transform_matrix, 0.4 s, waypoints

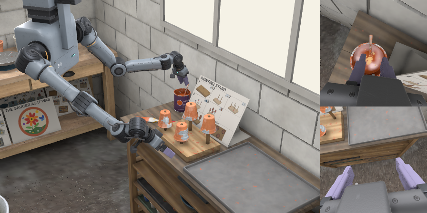R 735 -298 1177, 39 52 -76, 80 -59 0, 94. L 522 649 1042, 17 33 -93, 92 -38 3, 34. Base. Camera 1303 -1848 2300, -31 82 -48, 94 35 -1
right matrix: 0.453 0.804 0.386 0.735 0.614 -0.595 0.518 -0.298 0.646 0.002 -0.763 1.177; gripper: 0.094
left matrix: 0.348 0.923 0.166 0.522 0.861 -0.384 0.332 0.649 0.370 0.027 -0.929 1.042; gripper: 0.034
base: 0.000 0.000 0.000

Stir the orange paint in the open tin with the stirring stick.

right matrix: 0.453 0.804 0.385 0.734 0.614 -0.595 0.519 -0.298 0.646 0.001 -0.764 1.177
left matrix: 0.266 0.958 0.105 0.526 0.895 -0.286 0.343 0.680 0.359 0.003 -0.934 1.044
